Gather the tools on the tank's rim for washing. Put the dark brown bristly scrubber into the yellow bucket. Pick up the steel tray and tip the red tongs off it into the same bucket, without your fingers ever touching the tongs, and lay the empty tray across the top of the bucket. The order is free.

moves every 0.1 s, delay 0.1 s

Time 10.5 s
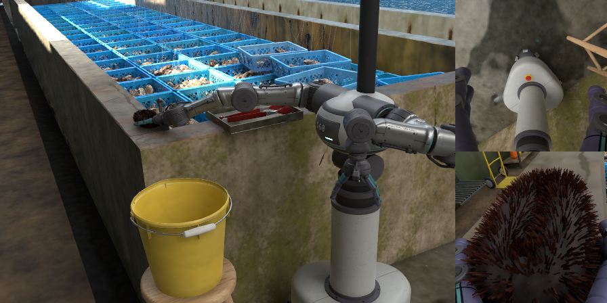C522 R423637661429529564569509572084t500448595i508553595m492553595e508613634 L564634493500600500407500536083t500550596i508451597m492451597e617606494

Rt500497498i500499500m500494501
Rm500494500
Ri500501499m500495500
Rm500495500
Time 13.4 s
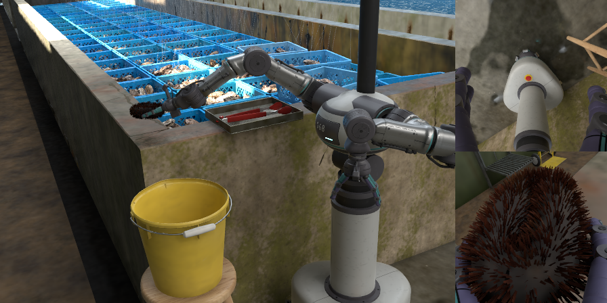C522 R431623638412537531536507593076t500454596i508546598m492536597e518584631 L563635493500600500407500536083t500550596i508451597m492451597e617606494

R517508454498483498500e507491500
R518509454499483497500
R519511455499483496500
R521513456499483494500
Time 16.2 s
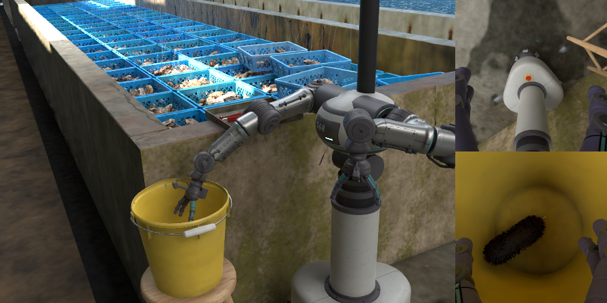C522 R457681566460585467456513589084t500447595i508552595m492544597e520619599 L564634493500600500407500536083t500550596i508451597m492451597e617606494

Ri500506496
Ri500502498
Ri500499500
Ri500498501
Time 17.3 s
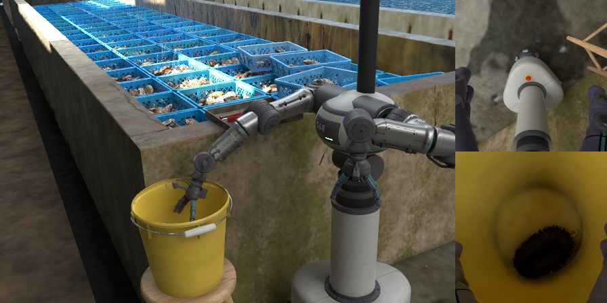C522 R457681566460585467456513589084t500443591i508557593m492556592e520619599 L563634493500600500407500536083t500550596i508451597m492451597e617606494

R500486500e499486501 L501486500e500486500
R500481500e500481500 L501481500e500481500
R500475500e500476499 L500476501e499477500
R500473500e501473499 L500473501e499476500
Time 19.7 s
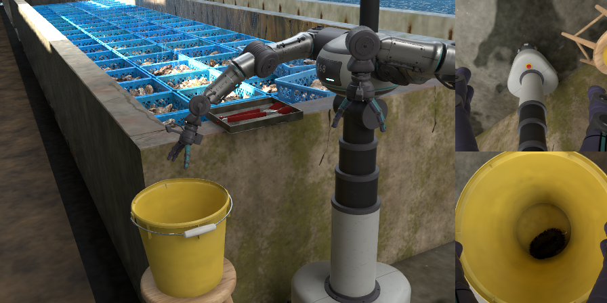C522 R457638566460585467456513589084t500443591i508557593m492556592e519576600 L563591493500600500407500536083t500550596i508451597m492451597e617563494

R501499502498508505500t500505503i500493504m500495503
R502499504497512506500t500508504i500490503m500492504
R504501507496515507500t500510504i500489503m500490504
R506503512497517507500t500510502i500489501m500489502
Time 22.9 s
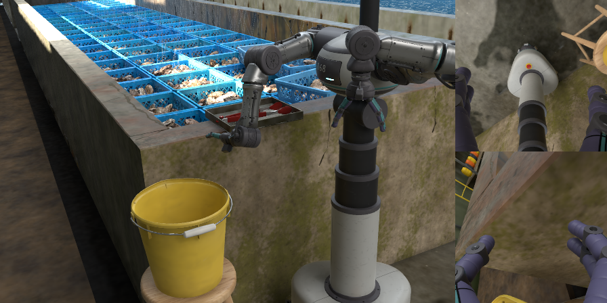C522 R484640609448534579573566520056t500466596i508533597m492533597e521576597 L563591493500600500407500536083t500550596i508451597m492451597e617563494

R505493503499514512500
R505493503499514512500
R506493503499514512500
R506494503499514512500
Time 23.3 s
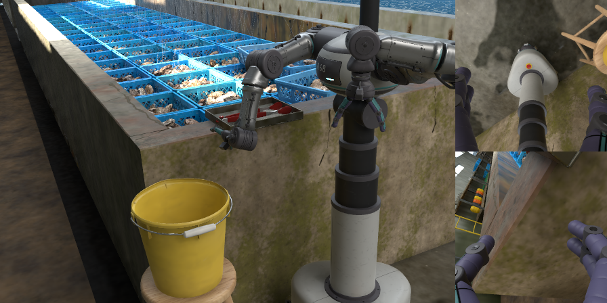C522 R487637610461526588562579504056t500466596i508533597m492533597e522579597 L563591493500600500407500536083t500550596i508451597m492451597e617563494

R505494503499514512500
R505494503499514512500
R505495503499514512500
R505496503499514512500
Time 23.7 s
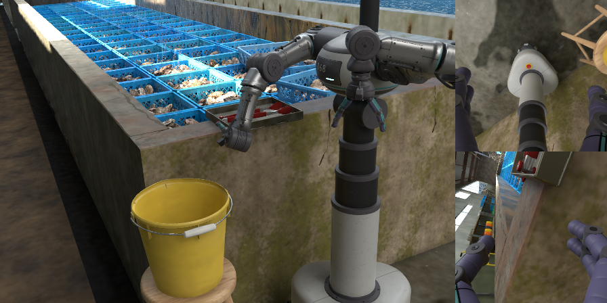C522 R490634611476521595545589492056t500466596i508533597m492533597e522581597 L563591493500600500407500536083t500550596i508451597m492451597e617563494

R505496504498514512500
R505497505498514512500
R505498505499515512500
R504499505499515512500
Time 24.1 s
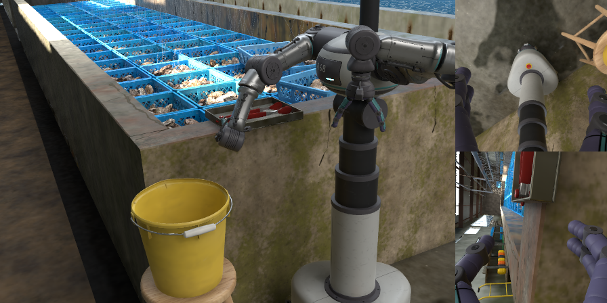C522 R492633613494520598525595482056t500466596i508533597m492533597e522584598 L563591493500600500407500536083t500550596i508451597m492451597e617563494

R504500505498514511500
R504503506498514511500
R504505507498514510500
R503507508497511508500
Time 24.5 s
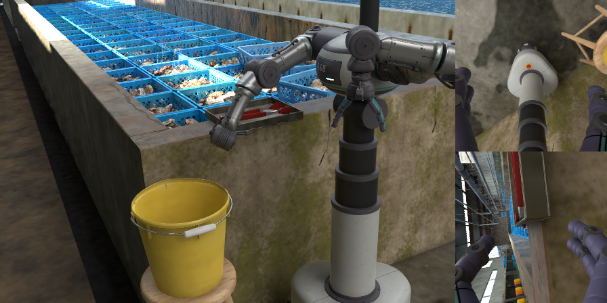C522 R494634615512522597504597477056t500466596i508533597m492533597e520587601 L564591493500600500407500536083t500550596i508451597m492451597e617563494

R502508507498508506500
R501505504499505503500
hold
hold
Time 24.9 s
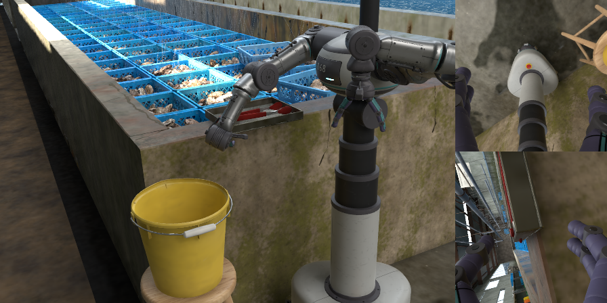C522 R495636618520526594494597475056t500466596i508533597m492533597e519589603 L563591493500600500407500536083t500550596i508451597m492451597e617563494

R502502507500502500500
R504504514500506500500
R504504519500509500500t500505500i500496500m500497500
R504505520500510500500t500501500i500499500m500499500
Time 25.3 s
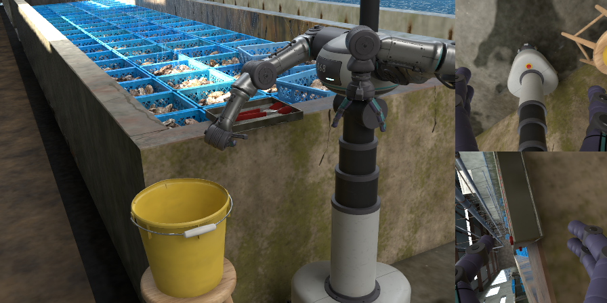C522 R497638622526525593493597476056t500466596i508533597m492533597e518588605 L563591493500600500407500536083t500550596i508451597m492451597e617563494

R503505521500510500500t500502500
R503505521500510501500t500509499i500493500m500492500
R503505520500509500500t500500499i500499500m500499500
R502504517500508500500t500501500i500497500m500497500
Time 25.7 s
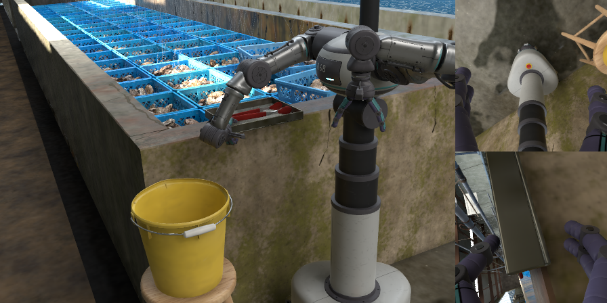C522 R498640631540526588489597477045t500472596i508528597m492528597e515588611 L563591493500600500407500536083t500550596i508451597m492451597e617563494

R501502510500505500500t500499500
Rt500501500
hold
Rt500501500i500498500m500499500
Rt500505500i500495500m500495500
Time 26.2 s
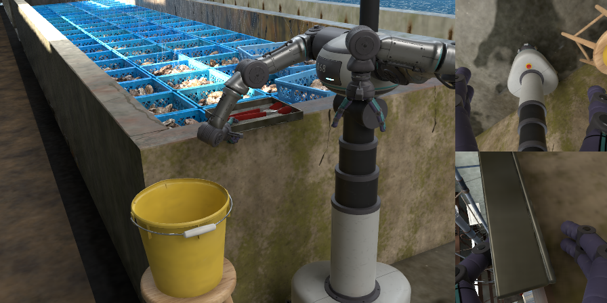C522 R499641634545525586488597478045t500472596i508527597m492528597e514589614 L563591493500600500407500536083t500550596i508451597m492451597e617563494

hold
Rt500505500i500495500m500495500
Rt500505500i500495500m500495500
Rt500505500i500495500m500495500
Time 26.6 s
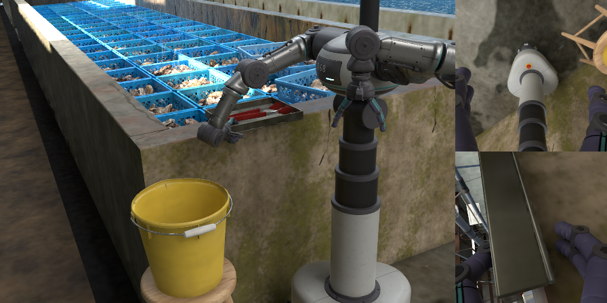C522 R499641634545525586488597478035t500477596i508522597m492523597e514589614 L563591493500600500407500536083t500550596i508451597m492451597e617563494

Rt500505500i500494500m500495500
Rt500505500i500494500m500494500
Rt500505500i500494500m500494500
Rt500505500i500494500m500494500
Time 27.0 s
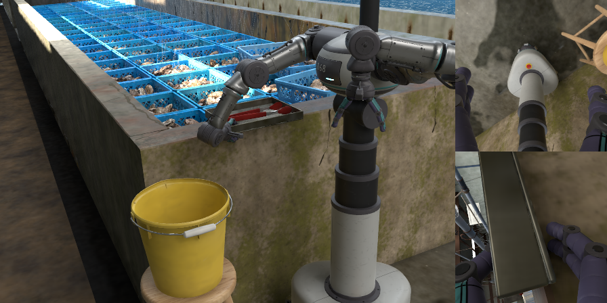C522 R499641634545525586488597478023t500483596i508516597m492517597e514589614 L563591493500600500407500536083t500550596i508451597m492451597e617563494

Rt500505500i500494500m500494500
Rt500505500i500494500m500494500
Rt500505500i500494500m500494500
Rt500505500i500494500m500494500
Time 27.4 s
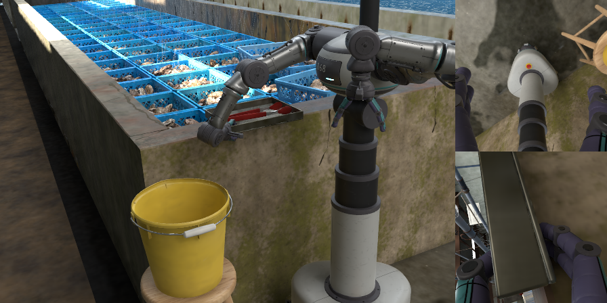C522 R499641634545525586488597478010t500489596i508509597m492510597e514589614 L563591493500600500407500536083t500550596i508451597m492451597e617563494

Rt500505500i500494500m500494500
Rt500505500i500499499m500498499
Rt500505500m500499499
Rt500505498i500492497m500492497
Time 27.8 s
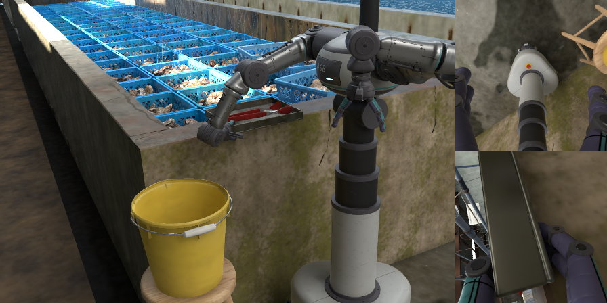C522 R499641634545525586488597478002t500494596i508507598m492507598e514589614 L563591493500600500407500536083t500550596i508451597m492451597e617563494

R500498500t500516489i500482491m500482491
R500492500502500499500t500524479i500474484m500474484
R500485500504500498500t500525477i500473481m500473481
R500480500505500498500t500524479
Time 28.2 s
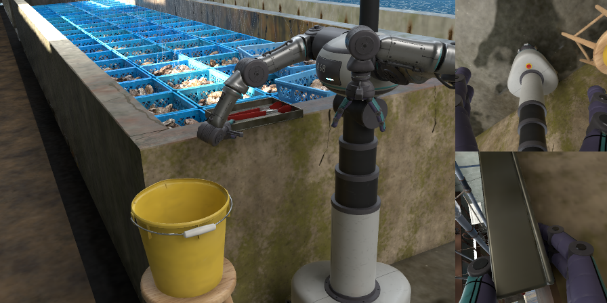C522 R499639634545523586489597479000t500497594i508506597m492507597e513588614 L563591493500600500407500536083t500550596i508451597m492451597e617563494

R500479500505500498500t500522481i500472481m500472480
R500480500506500497500t500521483i500471480m500471480
R501482500506500497500t500520485i500470479m500470479
R501488499
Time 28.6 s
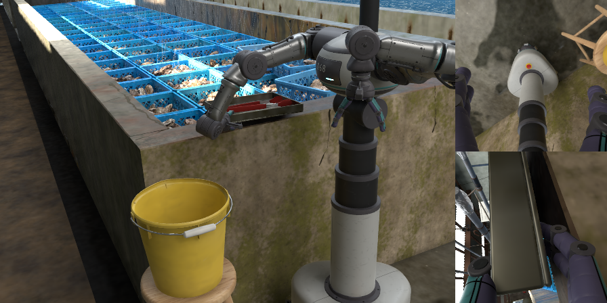C522 R499630634546517587492599485000t500499593i508508598m492508598e512582613 L563591493500600500407500536083t500550596i508451597m492451597e617563494

R501494500503500499500
hold
hold
hold
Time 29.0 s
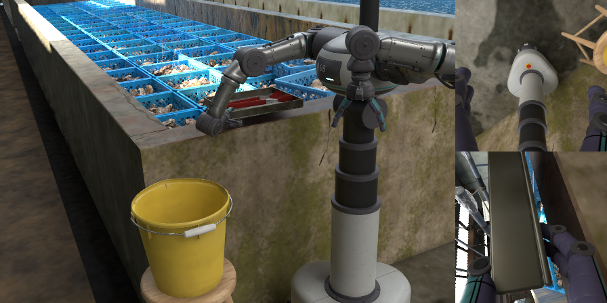C522 R499628634546516587492599486000t500499593i508508598m492508598e512580613 L563591493500600500407500536083t500550596i508451597m492451597e617563494

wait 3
Rt500519486i500469478m500470478
hold
hold
R500487491497499501500
R499474480492497503500
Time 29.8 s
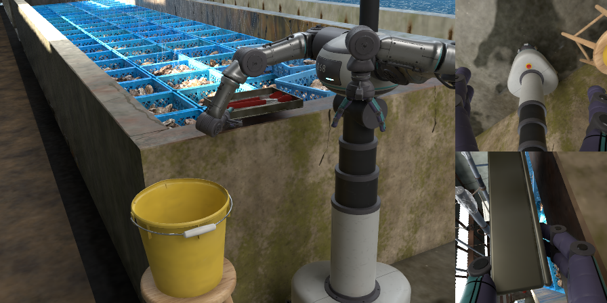C522 R499628634546516587492599486000t500499593i508508598m492508598e512580613 L563591493500600500407500536083t500550596i508451597m492451597e617563494

R498464471489496505500
R498459467487496506500
R497457465486496506500
R497455464485496506500
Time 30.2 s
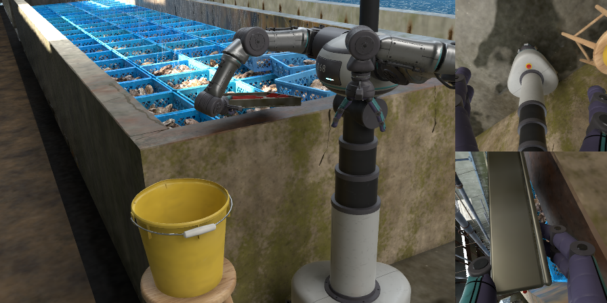C522 R497615622539536585485593467000t500499593i508507598m492508598e515562610 L563591493500600500407500536083t500550596i508451597m492451597e617563494

R498454465485496506500t500518487i500469477m500469477
R500454467486496505500
R501452470486496504500
R503451474485496505500
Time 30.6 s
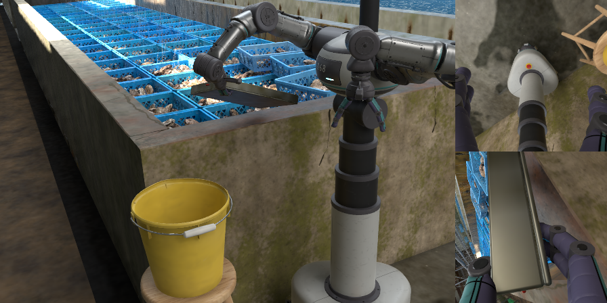C522 R496596607529560575478580444000t500498593i508507598m492507598e521547608 L563591493500600500407500536083t500550596i508451597m492451597e617563494

R508451485485496505500
R511454494485496504500
R507467496484496504500
R500483492484495504500
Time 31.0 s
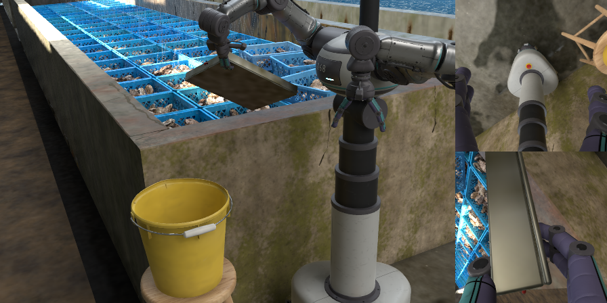C522 R498575599518579558476561424000t500498594i508507597m492507597e529533613 L563591493500600500407500536083t500550596i508451597m492451597e617563494

R494495485484495504500
R490503479484496503500
R486507475484496503500
R485508472484496503500
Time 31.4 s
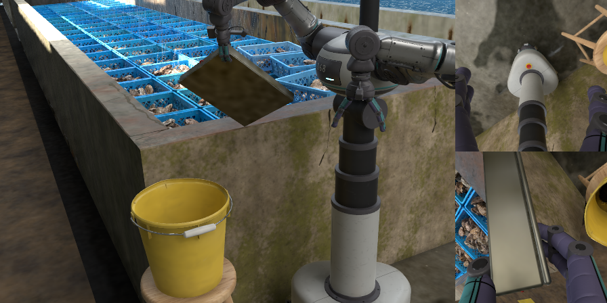C522 R496572592508593536478537410000t500497594i508506597m492506597e531530617 L563591493500600500407500536083t500550596i508451597m492451597e617563494

R484509469483496503500
R484509468483496503500
R484508468483496502500
R485507469484496502500
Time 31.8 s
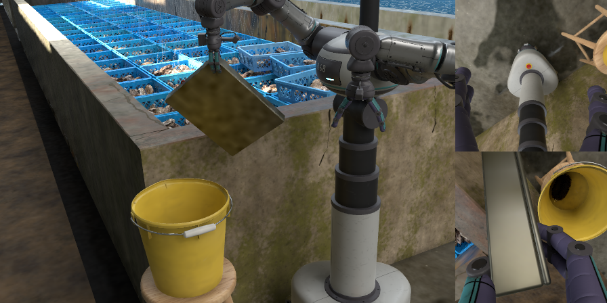C522 R488577579502599510482510402000t500497594i508505597m492505597e526536614 L563591493500600500407500536083t500550596i508451597m492451597e617563494

R488505474486497502500t500522485i500472478m500473478
R492503481489498502500
R496500491
R499499498499499500500
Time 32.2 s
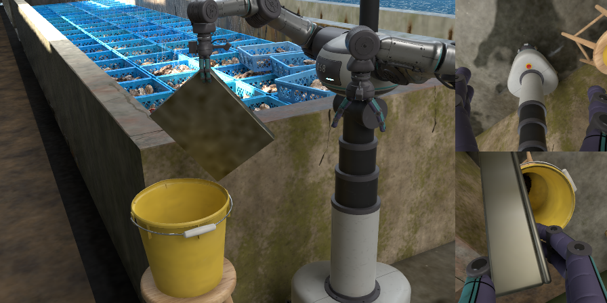C522 R482580567498599488487488402000t500496595i508505597m492505597e523543610 L563591493500600500407500536083t500550596i508451597m492451597e617563494

R501498501500500500500
R501498501
hold
R501499500500499500500
